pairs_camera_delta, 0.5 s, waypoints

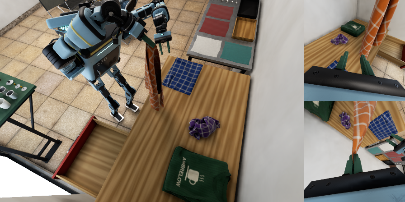R 0 -249 666, 69 36 63, -40 -54 74, 2. L 89 -322 998, 18 98 -2, -98 18 12, 37. Base. Camera 1852, -5 -51 -86

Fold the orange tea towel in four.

R: position x=-24 y=-15 z=+10 rotation rx=+0.1 ry=-0.1 rz=+0.1 grip=-2 | L: position x=+0 y=+0 z=+0 rotation rx=+0.0 ry=+0.1 rz=-0.1 | base forward=+31 left=+0 turn_left=+0.1
